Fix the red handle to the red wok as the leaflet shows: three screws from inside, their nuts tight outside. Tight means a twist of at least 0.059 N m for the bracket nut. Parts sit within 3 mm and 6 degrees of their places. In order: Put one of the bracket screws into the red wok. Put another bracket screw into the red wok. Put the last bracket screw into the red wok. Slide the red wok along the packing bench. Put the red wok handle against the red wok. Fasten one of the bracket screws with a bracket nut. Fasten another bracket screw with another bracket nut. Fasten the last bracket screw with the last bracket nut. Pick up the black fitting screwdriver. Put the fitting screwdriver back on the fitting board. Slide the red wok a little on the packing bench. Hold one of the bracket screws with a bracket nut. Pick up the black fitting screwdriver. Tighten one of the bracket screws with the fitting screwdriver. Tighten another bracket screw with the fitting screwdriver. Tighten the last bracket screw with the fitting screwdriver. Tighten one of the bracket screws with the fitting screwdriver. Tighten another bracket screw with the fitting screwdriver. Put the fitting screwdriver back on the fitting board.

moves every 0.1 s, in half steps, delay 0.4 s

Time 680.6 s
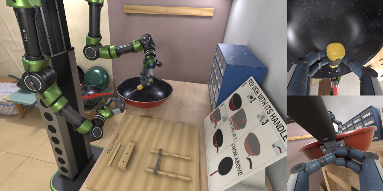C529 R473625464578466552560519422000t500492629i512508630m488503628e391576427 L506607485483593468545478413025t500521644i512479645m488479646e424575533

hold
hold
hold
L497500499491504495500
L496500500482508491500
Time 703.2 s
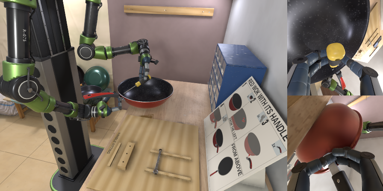C529 R470622469577459549436446555000t500494629i512502629m488510630e388572399 L503604490496580440525443422025t500521644i512479645m488479646e415573526

L497502504477510484500
L498500501487506491500
hold
hold
hold
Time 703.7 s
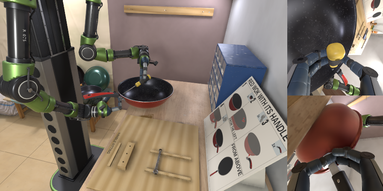C529 R470621469577459549436446555000t500494629i512502629m488510630e388572399 L503604490499567426510426433025t500521644i512479645m488479646e417574524

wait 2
L498500501494504496500
L496502502488506493500
L496502502476510487500
L497502504469514482500
L499502503465516479500
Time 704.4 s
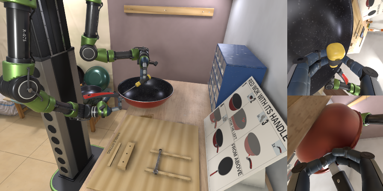C529 R470622469577459550436446555000t500494629i512502629m488510630e388572399 L503604490500563422506422437025t500521644i512479645m488479646e418574524

L499502503467514478500
L498500501477510484500
hold
hold
Rt500506496m500493496
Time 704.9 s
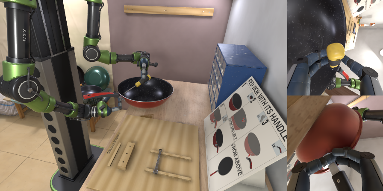C529 R470622469577459550436447555000t500494629i512502629m488510630e388572399 L503605490499551414494414449025t500521644i512479645m488479646e422575524

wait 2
L497498499507496505500
L497498499516492510500
L497498499523490516500
L497496499524490517500
L501496502518492514500
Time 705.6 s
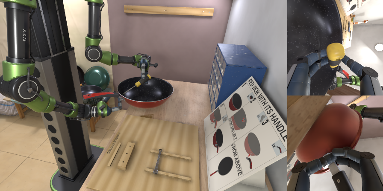C529 R470622469577459549436447555000t500494629i512502629m488510630e388572399 L503605490499543410487410458025t500521644i512479645m488479646e425576525

L504496503
L507496505
L508494507
hold
hold
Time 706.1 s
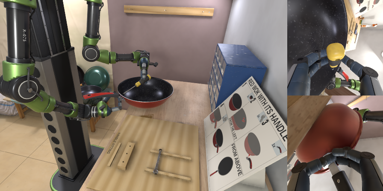C529 R470622469577459549436446555000t500494629i512502629m488510630e388572399 L502605490499555416498416446025t500521644i512479645m488479646e421575524

L501498502
hold
hold
hold
Rt500503498i500498499m500496498 L499496503512492507500
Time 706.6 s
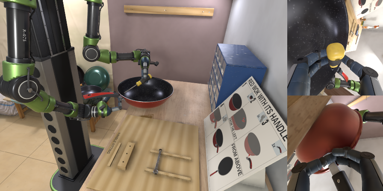C529 R470621469577459549436446555000t500494629i512502629m488510630e388572399 L504604491499556417499417444025t500521644i512479645m488479646e422575524

Rt500499500i500499500m500499500 L503494505525486515500
Rt500498500i500502500m500502500 L504492503535482521500
Rt500497500i500503500m500504500 L506492499538480524500
Rt500496500i500505500m500506501 L507494497539480526500
R498498501t500496500m500506501 L507496492539480526500
R492502497t500496500i500503500m500507502 L508494489539480526500
R488504493m500508502 L509494487539480526500
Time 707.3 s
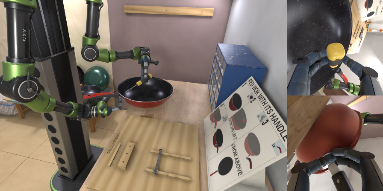C529 R470621469577459550436446555000t500493629i512502630m488509630e388572399 L504604491500564423508424436025t500521644i512479645m488479646e420575524

R481510487t500499500 L509494487539480526500
R477514484t500499500i500503500m500504501 L509496487539482526500
R473518482i500504500m500497500 L509496487539482526500
R473524482499498503500i500504501m500495500 L509496487539482526500
R481540487496496511500m500495500 L509496487539480526500
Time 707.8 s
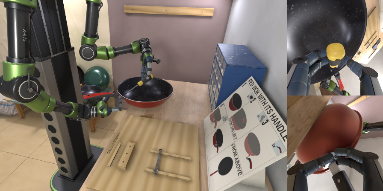C529 R470622469577459550436446555004t500488629i512507629m488512629e388572399 L506604490496581442528445421025t500521644i512479645m488479646e418574527

R490560498494494520500 L507498488539480526500
R500590509493490537500 L506498486539480526500
R504614518495486554500 L506498486540482523500
R506626526501484566500 L507498488540482523500
R505622533510484571500 L506498488541482525500
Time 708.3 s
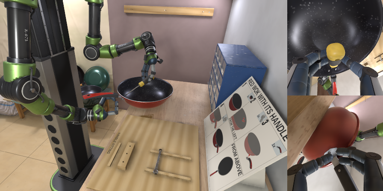C529 R465626466577461550437446555008t500487629i512511630m488514631e391572396 L508603488484593468547478415025t500521644i512479645m488479646e425576531

R507604537520484570500 L506498488541482525500
R509584538530486568500 L506498488538482524500
R511560532538490564500 L505498491528486516500
R512540525541492558500
R512522516546492549500
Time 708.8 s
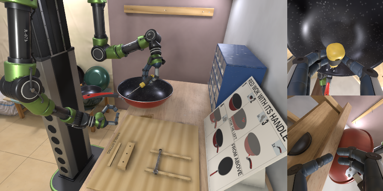C529 R466648469581489558455427551008t500487629i512512630m488512630e389572400 L509604486470595492559511420025t500521644i512479645m488479646e438577531

R511508504548494544500 L498498501501500502500
R504504489549496541500
R499498479550500538500
R492490470552504535500
R488478466557508530500
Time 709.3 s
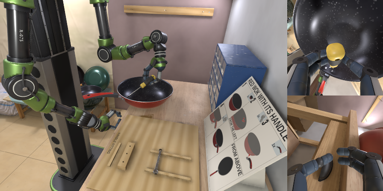C529 R468661475578508563486405529008t500487629i512512630m488512630e382573408 L510604484460592505563531429025t500521644i512479645m488479646e447577527

R484466463561510526500
R482454462564512522500
R481442460568512516500
R484432461570512513500
R490420460570508506500
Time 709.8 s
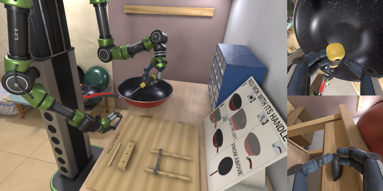C529 R469661472576506565512401494008t500487629i512512630m488512630e376573419 L510604484460591505563532429025t500521644i512479645m488479646e447577527

R497408461569504500500
R505398460561496493500 L498498501
R514396460554492487500
R518406464540488487500
R518424473529486486500
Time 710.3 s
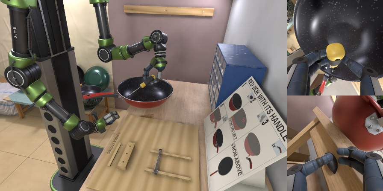C529 R466651463581489557524417450008t500487629i512512630m488512630e374573432 L510604485460591505563532429025t500521644i512479645m488479646e447577527

R519448489517490490500
R519468502
R519480511
R518486514
hold
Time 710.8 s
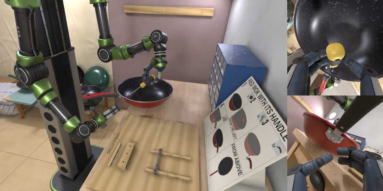C529 R468631456579465551523440423008t500487629i512512630m488512630e379573438 L510604485460591505563532429025t500521644i512479645m488479646e447577527

R507496505
hold
hold
hold
hold
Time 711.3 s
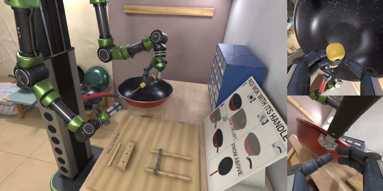C529 R472625456576459551523444421008t500487629i512512630m488512630e380574435 L510604485460591505563532429025t500521644i512479645m488479646e447577527

hold
R502492508500504500500
R507486514500508500500
R508484516500508500500
R506488513
R504492509
R505494506
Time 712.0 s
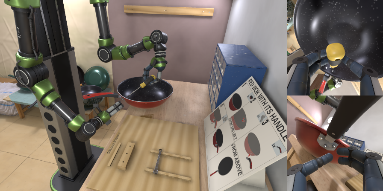C529 R473624456576459551523444421008t500487629i512512630m488512630e379574435 L510604485460591505563532429025t500521644i512479645m488479646e447577527

R507494505
R507496505
R504496505
hold
hold
